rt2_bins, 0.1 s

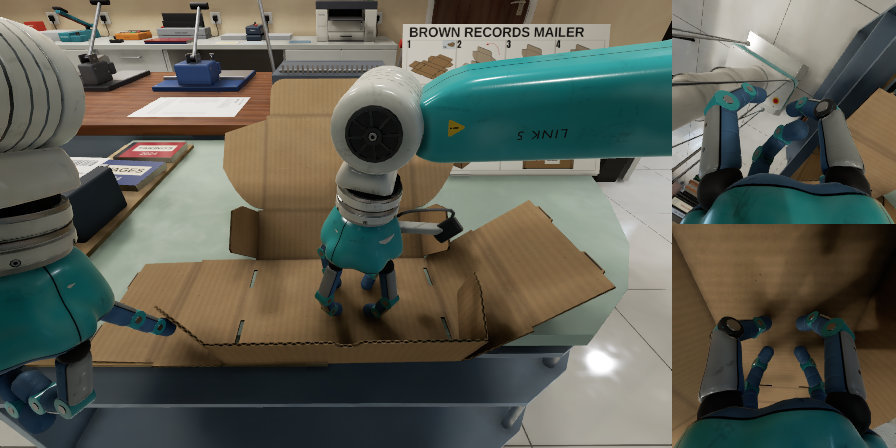R 428 -11 758, 5 7 -100, -73 68 1, 40, tips 0 -27 123, 26 0 123, 0 27 123, -27 0 123. L 255 195 812, -30 7 -95, 29 96 -2, 0, tips 0 12 119, 34 0 123, 0 17 87, -97 0 108. Base. Head 1 35. Camera 163 2 1048, 81 2 -58, 3 -100 0

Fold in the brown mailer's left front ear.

0 128 128 128 128 128 128 173 128 128 128 128 128 128 128 128 128 128 128 128 133 116 131 124 134 133 254 128 128 128 128 128 128 128 128 128 128 128 128 128 128 128 128 128
